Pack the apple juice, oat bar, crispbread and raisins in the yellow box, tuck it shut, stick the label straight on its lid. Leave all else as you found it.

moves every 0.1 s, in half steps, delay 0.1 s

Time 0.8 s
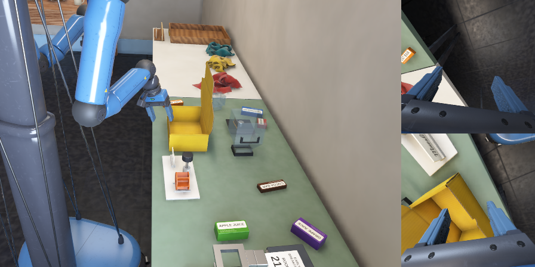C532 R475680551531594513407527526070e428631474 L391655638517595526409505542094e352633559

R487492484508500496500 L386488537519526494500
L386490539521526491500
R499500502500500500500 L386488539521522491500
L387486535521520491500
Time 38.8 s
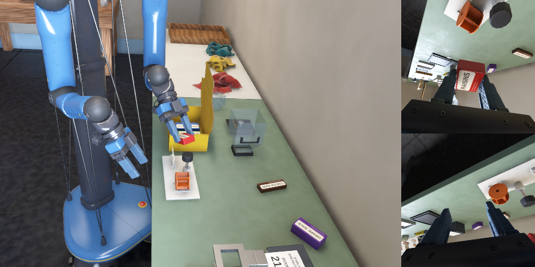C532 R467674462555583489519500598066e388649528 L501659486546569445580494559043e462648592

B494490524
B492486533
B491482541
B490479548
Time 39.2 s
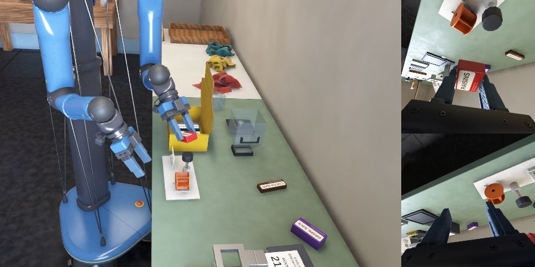C532 R471674464556583493512500599066e387649525 L503659491550570448576494565043e457648593

B489476555
B488473562
B486470567
B485469571
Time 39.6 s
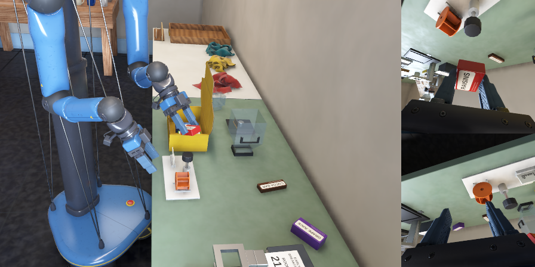C532 R479674471556583503495500600066e386649516 L506659503558569457564494576043e443648596

B485467575
B485466578
B485465579
B485465579
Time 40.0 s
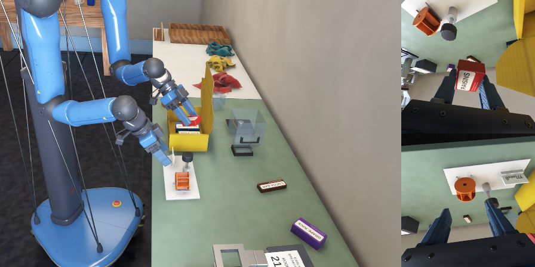C532 R487674482554583515473500596066e387649505 L506659519566569472545494589043e424648595

B485466579
B485467577
B485468574
B486469570
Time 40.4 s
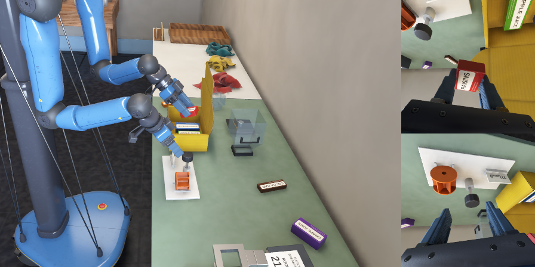C532 R495674497548583530448500585066e392649490 L503659538571569491519494598043e401648588

B487472565
B488474559
B489477552
B490480546
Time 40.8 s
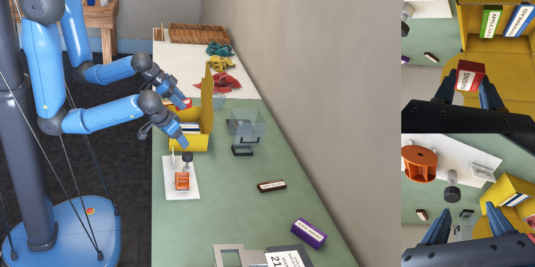C532 R497674507542583537433500575066e396649484 L497659549572569503501494600043e390648582

B492484538
B494488530
B495492521
B497495512
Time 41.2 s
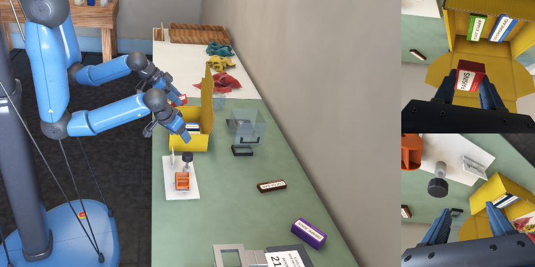C532 R497674515537583542425500566066e400649480 L493659556571569512489494599043e382648576

hold
hold
hold
hold
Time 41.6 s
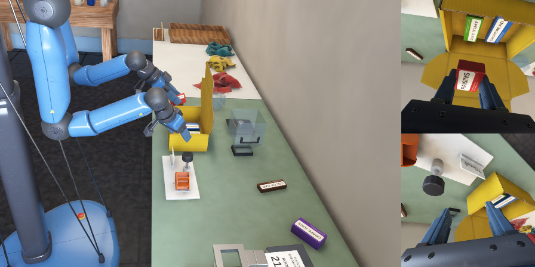C532 R497674516536583543423500564066e400649479 L492659558571569514487494599043e381648575

hold
hold
L506510502499500504500
L513526505496500511500
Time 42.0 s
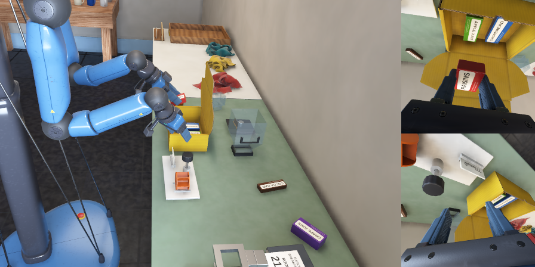C532 R497674516536583543423500564066e400649479 L492659558571569514487494599043e381648575

L521546508494500523500
L528562510489500534500
L531568509488500538500
L529566508489500536500
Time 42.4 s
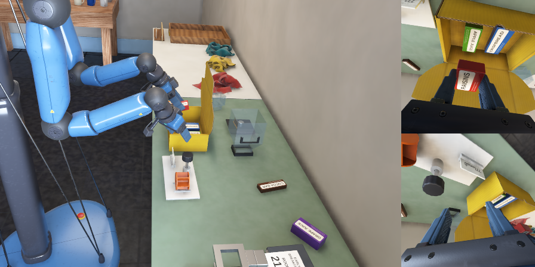C532 R497674516536583543423500564066e400649479 L496669559558581510488497599043e389646574

L519548507492500527500
L511528506496500516500
L506512502
L500502500
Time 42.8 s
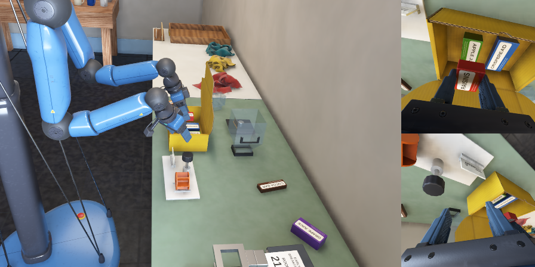C532 R497674516536583543423500564066e400649479 L501680561539592505488500599043e401642573

hold
hold
L504512500
L508528501
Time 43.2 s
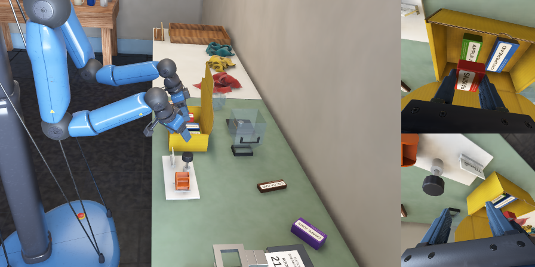C532 R497674516536583543423500564066e400649479 L501680561539592505488500599043e401642573

L514546503
L520560503
L518558502
L512546502
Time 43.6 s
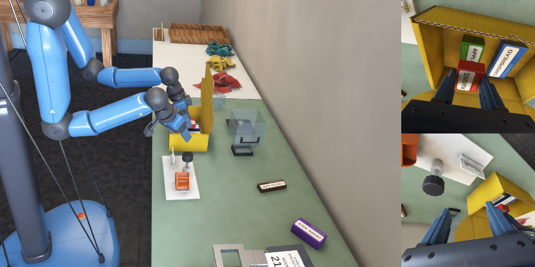C532 R497674516536583543423500564066e400649479 L504690561539592505488499599043e403641573

L506530500
L502520501
L500510500
hold
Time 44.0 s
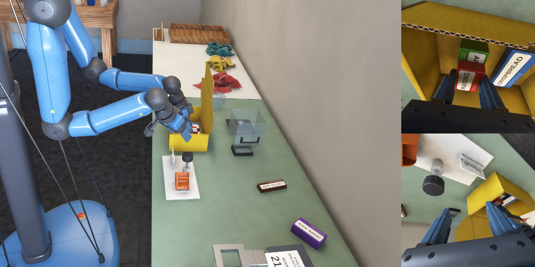C532 R497674516536583543423500564066e400649479 L506698562539592505488500599043e405640573

hold
L500500500500500500519
hold
hold
hold
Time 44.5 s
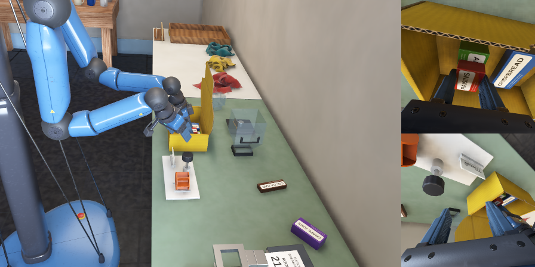C532 R497674516536583543423500564066e400649479 L506699562539592505488500599053e405640573

hold
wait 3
L498496499
L494482498
L489468500
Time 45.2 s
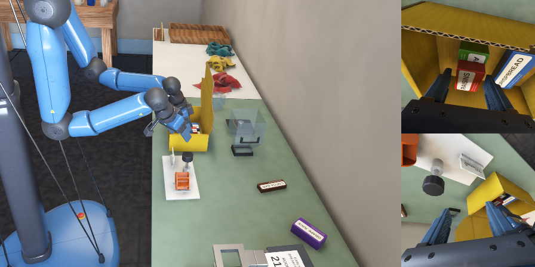C532 R497674516536583543423500564066e400649479 L506698562539592505488500599062e405641573

L483456511499498502500
L479448528499496504500
L471452562499492504500
L464462593498490506500
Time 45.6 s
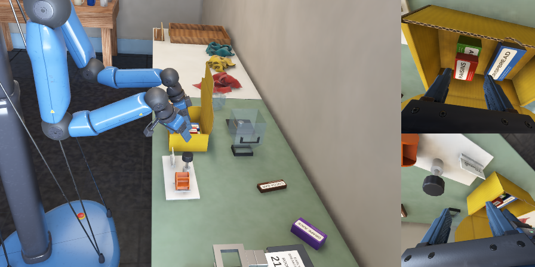C532 R497674516536583543423500564066e400649479 L503689564538592505487500599062e402642574

L460472609497488508500
L460478613497488508500
L460486613499486508500
L460494613498486510500
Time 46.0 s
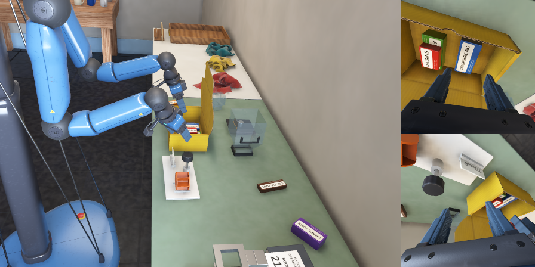C532 R497674516536583543423500564066e400649479 L495682587533594506479501598062e397644581

L460502613498486510500
L459510613499486508500
L459520613499486508500
L459528611499486508500
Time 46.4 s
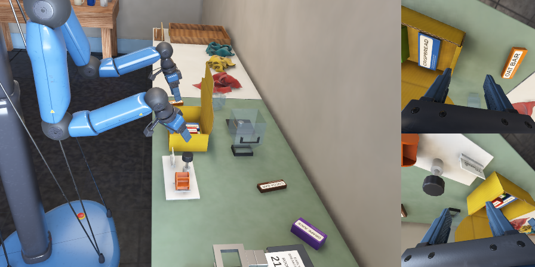C532 R497674516536583543423500564066e400649479 L486682612526596508468501595062e395644588

L462534603500488506500
L466536592500490506500
L476528566500494504500
L485518541501496503500
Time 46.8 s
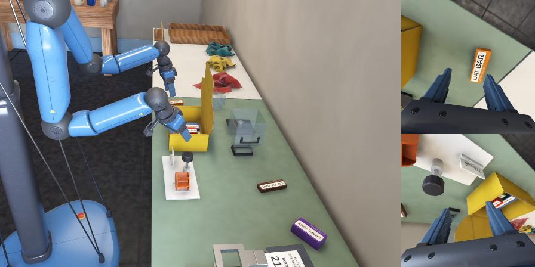C532 R497674516536583543423500564066e400649479 L478690635520598508460501591062e395643595

L493508519
hold
L500498500
hold
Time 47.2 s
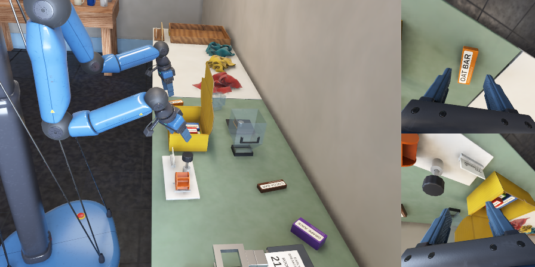C532 R497674516536583543423500564066e400649479 L476692641519598509458500591062e396643597

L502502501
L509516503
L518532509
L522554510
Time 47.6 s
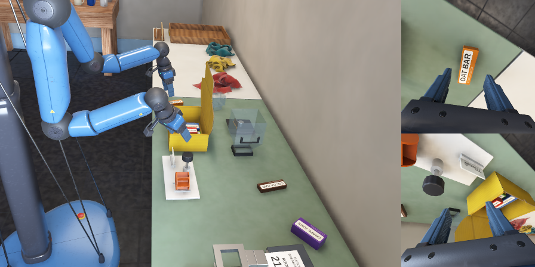C532 R497674516536583543423500564066e400649479 L477694641519598509458500591062e396643597

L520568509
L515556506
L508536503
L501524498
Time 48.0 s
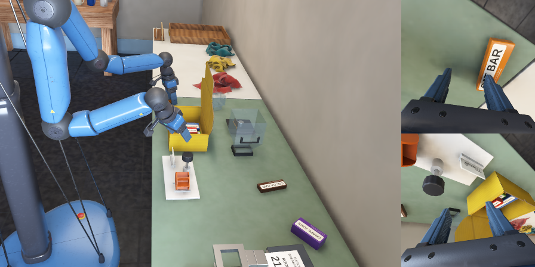C532 R497674516536583543423500564066e400649479 L481706644519598509458499591062e401640599

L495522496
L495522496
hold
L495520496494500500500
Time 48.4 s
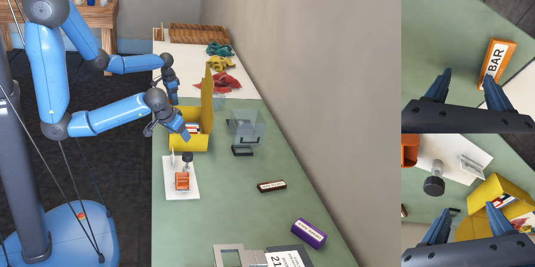C532 R497674516536583543423500564066e400649479 L482706644519598512458497591062e402640599

L493510495
L489494494
L484466496
L476444506496498499500
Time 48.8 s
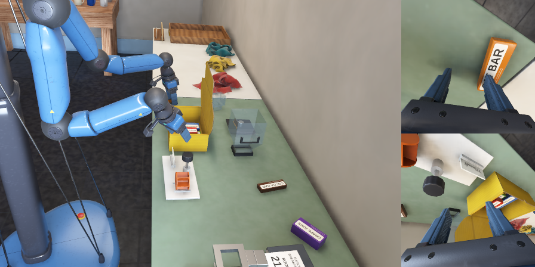C532 R497674516536583543423500564066e400649479 L481705643518598510458499591062e400641599

L460464528498496499500
L449500545500494500500
L469532538
L497550520
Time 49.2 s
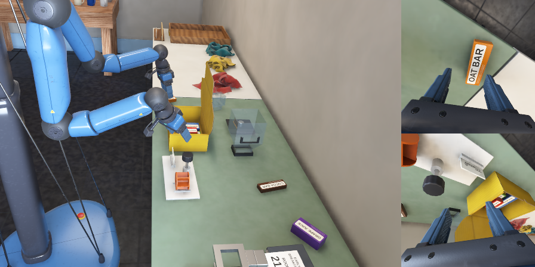C532 R497674516536583543423500564066e401649479 L473699649519598509456500590062e396642600

L508544507
L508530503
L502514501
hold
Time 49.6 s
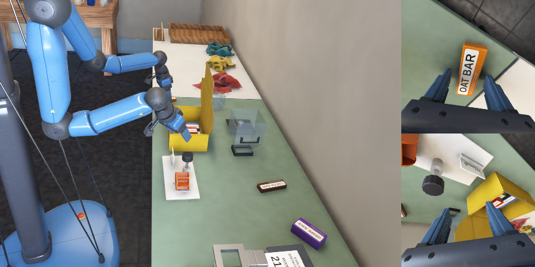C532 R497674517536583543423500564066e400649479 L473708652518598509455500589062e397641601

L498500499
hold
L500500500500500500471
L502500501
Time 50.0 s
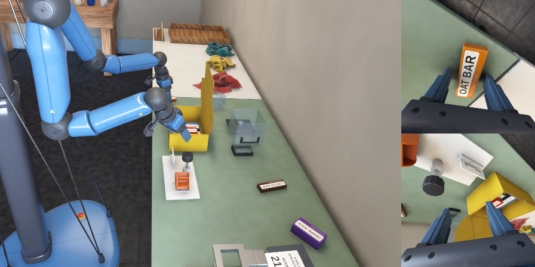C532 R497674516536583543423500564066e400649479 L473709652519598510455500589062e397641601

hold
hold
hold
hold
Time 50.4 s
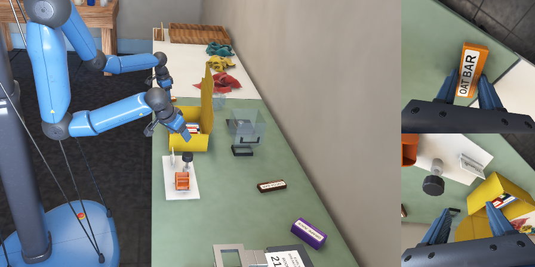C532 R497674516536583543423500564066e400649479 L473709652519598510455500589035e397641601

hold
L500500500500500500497
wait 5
L497484497
L495466492
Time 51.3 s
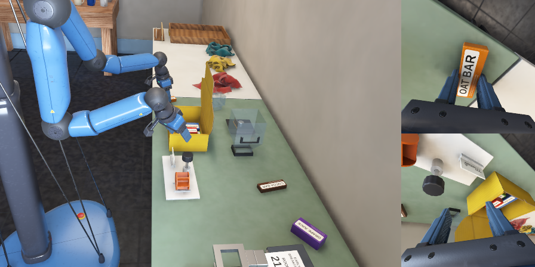C532 R497674516536583543423500564066e400649479 L473707652519598510455500589035e397642601

L501450473500502500500
L512438451500506500500
L525436426500510500500
L536442409498514499500
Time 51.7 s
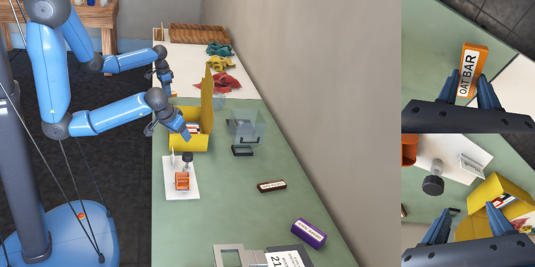C532 R497674517536583543423500564066e400649479 L475696644519598509458500591035e395643598

L541448400498516499500
L542452396500516500500
L542458396500516500500
L546464393498518499500
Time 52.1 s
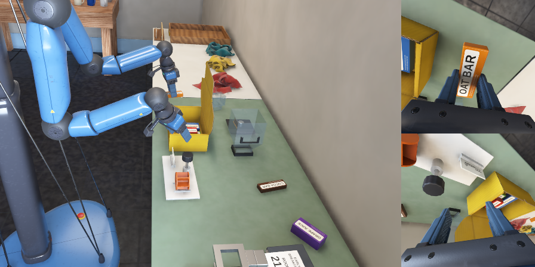C532 R497674516536583543423500564066e400649479 L483685621520598507469500595035e397643592

L548474392498518499500
L546484391499518502500
L545494395499516502500
L543500405500512500500
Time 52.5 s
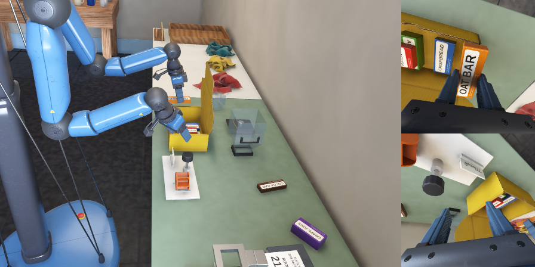C532 R497674516536583543423500564066e400649479 L494680594520598504484500599035e405641584

L533502429500508500500
L518502456498506499500
L509500480
L501500496
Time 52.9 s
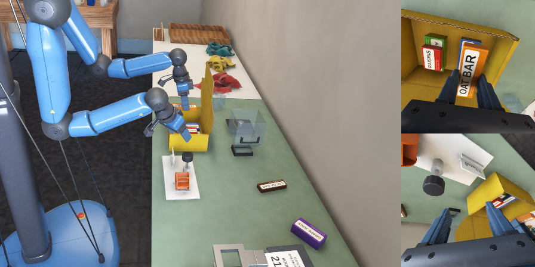C532 R497674516536583543423500564066e400649479 L499681583520598503488500599035e409639581

hold
hold
L504514501
L508532501
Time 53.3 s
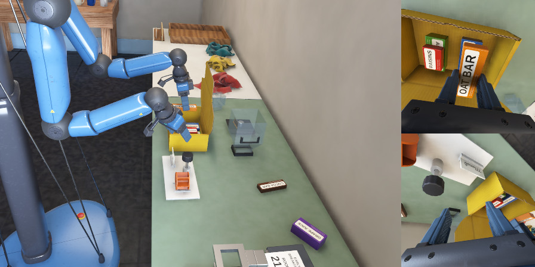C532 R497674516536583543423500564066e400649479 L500681583521598502488500599035e409639581

L514554503
L518570502
L518566502
L514554503
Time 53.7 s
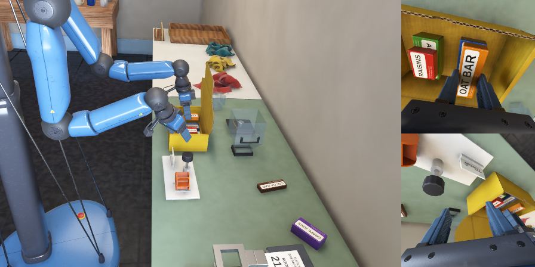C532 R497674516536583543423500564066e400649479 L503694584520598502488500599035e411638581

L508538503
L502522501
L500510500
hold
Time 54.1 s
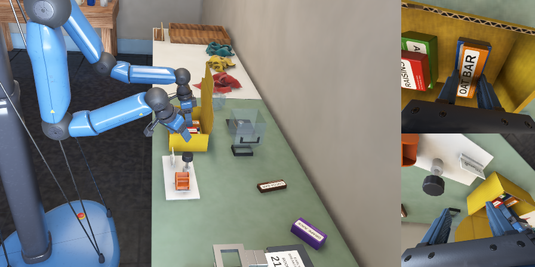C532 R497674516536583543423500564066e400649479 L504702584521598502488500599035e413637581

hold
hold
R513496500503494499500 L498500499500500500519
R527490501507486498500
R545484506512474496500
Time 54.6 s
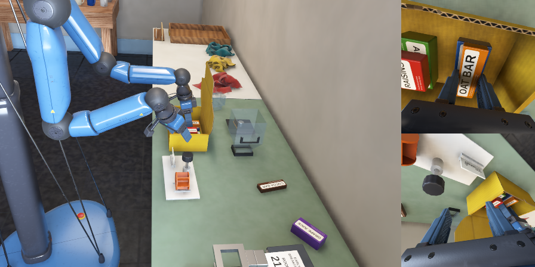C532 R498674516535582544422500563066e402649479 L504702584521598502488500599035e413637581

R557480508517464494500 L502498501
R560476509522456493500 L498484499
R559476513522454493500 L494462500501502498500
R556474516522452493500 L485430505500516496500
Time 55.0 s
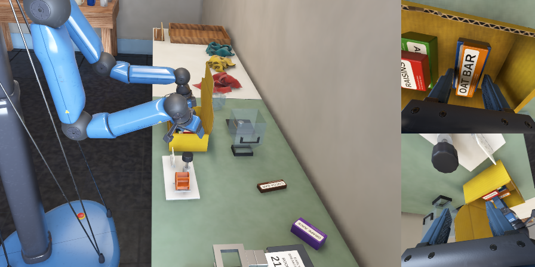C532 R509670518525574562408496540066e418648480 L504701584521598502488500599054e412637581

R553470519522452493500 L480406514498532493500
R549468522520456492500 L485398524499544487500
R546470525519460494500 L490400533497552484500
R532476523514470497500 L495408537499556485500
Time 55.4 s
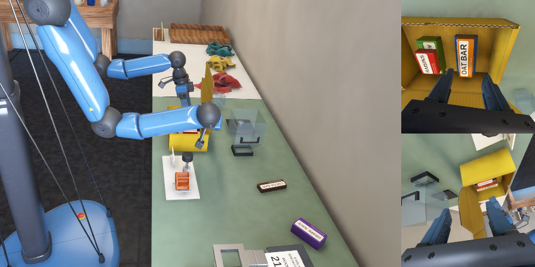C532 R522664522502561579400498504066e442642478 L501682587527596496510501600054e407640583

R518484515507482498500 L499418538499558485500
R506492507502492501500 L502424541502558484500
L506430543504556484500
L511438545503556486500
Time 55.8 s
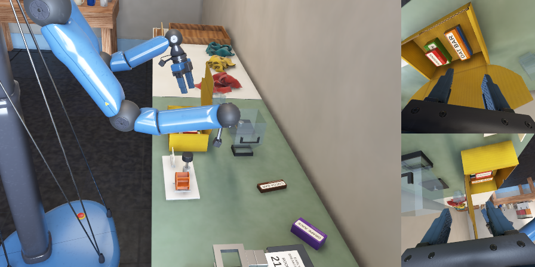C532 R527660526490556582401500488066e453636479 L501663595534592482551497586054e408639589

L518446549505558487500
L527460553505558491500
L536474554505556498500
L541492549503554503500
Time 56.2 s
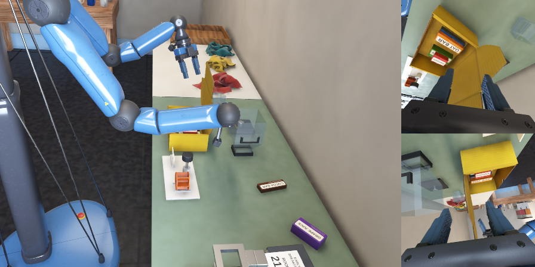C532 R526660525490556582401500488066e453636479 L505651606532590470582489555054e417631599

L540506540501550509500
R500500500 L531512526498540512500
L522512516495528513500
L514510509497518509500
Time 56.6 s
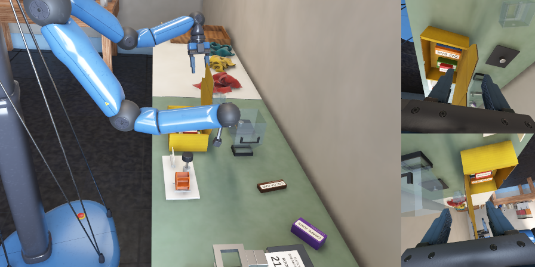C532 R527660526490556582401500488066e453636479 L513652615514591461598494521054e433614608

L507506505498510506500
L504504501
hold
hold
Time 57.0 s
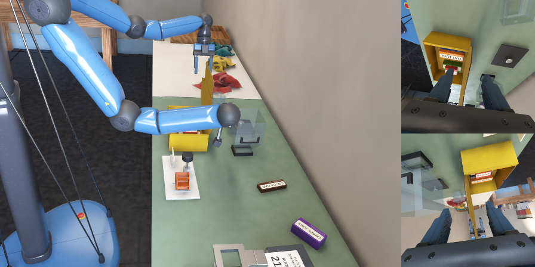C532 R527660526490556582401500488066e453636479 L516653616505590458599500512054e439604610

R498508512500500500464 L500514494500500500476
R494518528 L501530485
R493528542 L501544479
R493532548 L503552475
